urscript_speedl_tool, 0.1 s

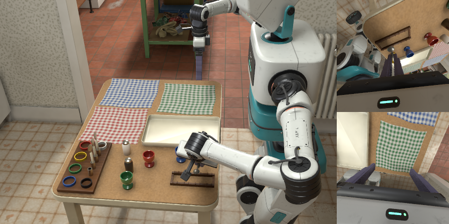R 98 848 1518, 0 100 0, 9 0 100, 128. L 65 919 997, 6 80 60, -94 -16 31, 8. Base. Camera 1017, -3 58 82, 100 5 0

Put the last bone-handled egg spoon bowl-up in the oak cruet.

speedl(in_tool([0.000, 0.000, 0.000, 0.00, 0.00, 0.00]), a=5) # right
rq_move(0) # right
speedl(in_tool([-0.006, 0.090, -0.045, 0.03, 0.30, 0.58]), a=5) # left
rq_move(245) # left
set_base([0.000, 0.000, 0.00])
